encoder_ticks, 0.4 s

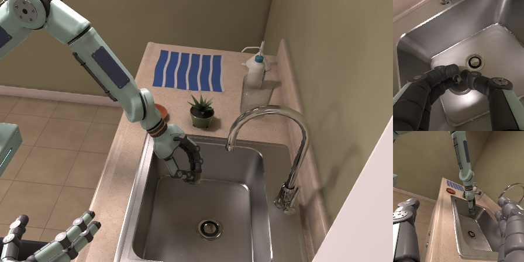R joints 41 25 10 117 30 95 -107, 499 -213 375, 20 98 -7, 92 -16 37, 152, tips 0 -92 177, 15 90 178, -15 90 178. L joints -24 47 -25 99 141 -2 -70, 777 145 196, 61 -7 -79, -36 -91 -19, 7, tips 0 15 176, 15 -9 175, -15 -19 179. Torso joints 523. Camera 774 -651 1055, 0 75 -66, 99 7 8
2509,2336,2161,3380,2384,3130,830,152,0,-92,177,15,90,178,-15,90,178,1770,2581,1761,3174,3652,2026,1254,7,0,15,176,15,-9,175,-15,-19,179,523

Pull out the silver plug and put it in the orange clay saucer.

2509,2335,2160,3381,2385,3130,830,152,0,-92,177,15,90,178,-15,90,178,1740,2478,1674,3291,3621,2049,1280,0,0,4,172,15,-5,174,-15,-1,172,523
